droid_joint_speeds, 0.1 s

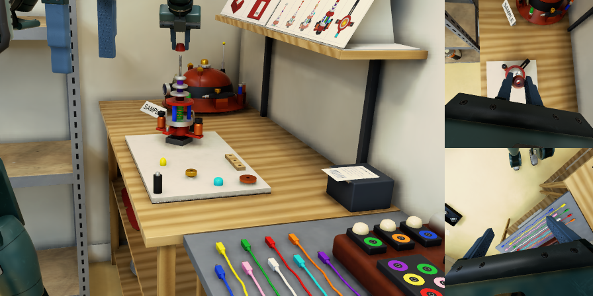R joints 116 46 -93 114 -67 97 -111, 381 -169 1176, 0 0 -100, 0 100 0, 110. L joints 51 109 -61 98 71 -84 -81, 253 694 1078, -12 49 -86, 97 25 0, 25. Torso joints 468. Base. Camera 659 -739 1273, -18 93 -32, 98 20 4

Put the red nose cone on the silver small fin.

[0.00, 0.01, 0.00, 0.01, 0.00, 0.00, 0.00, 0.00, 0.00, 0.01, 0.00, 0.01, 0.00, 0.00, 0.00, 0.85, 0.000, 0.000, 0.000, 0.00]
